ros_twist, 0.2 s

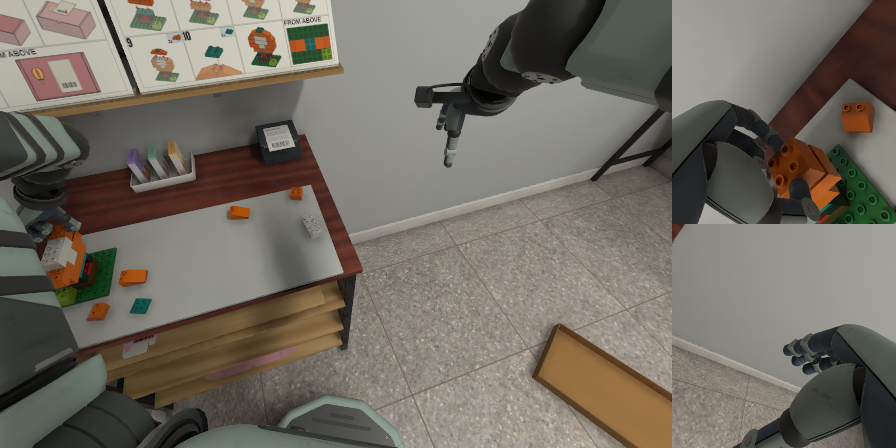R 550 -115 1104, 0 0 -100, 100 0 0, 81, tips 13 -10 103, 18 89 104, 3 90 105, -11 90 102. L 391 630 912, 1 -1 -100, 46 -89 1, 17, tips 14 -19 91, 15 -58 92, 5 -38 52, -8 -36 46. Base. Camera 128 12 1398, 60 8 -79, 14 -99 0

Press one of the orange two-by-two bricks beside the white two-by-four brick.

right_twist: {linear: {x: -0.001, y: -0.002, z: 0.000}, angular: {x: 0.00, y: 0.00, z: 0.00}}
right_gripper: {position: 0.081}
right_thumb: {thumb_x: 0.000, thumb_y: 0.000, thumb_z: 0.000}
right_index: {index_x: 0.000, index_y: 0.000, index_z: 0.000}
right_middle: {middle_x: 0.000, middle_y: 0.000, middle_z: 0.000}
right_ring: {ring_x: 0.000, ring_y: 0.000, ring_z: 0.000}
left_twist: {linear: {x: -0.003, y: -0.002, z: -0.019}, angular: {x: 0.00, y: 0.00, z: 0.00}}
left_gripper: {position: 0.002}
left_thumb: {thumb_x: 0.000, thumb_y: 0.000, thumb_z: 0.000}
left_index: {index_x: 0.000, index_y: 0.000, index_z: 0.000}
left_middle: {middle_x: 0.000, middle_y: 0.000, middle_z: 0.000}
left_ring: {ring_x: 0.000, ring_y: 0.000, ring_z: 0.000}
cmd_vel: {linear: {x: 0.000, y: 0.000}, angular: {z: 0.00}}
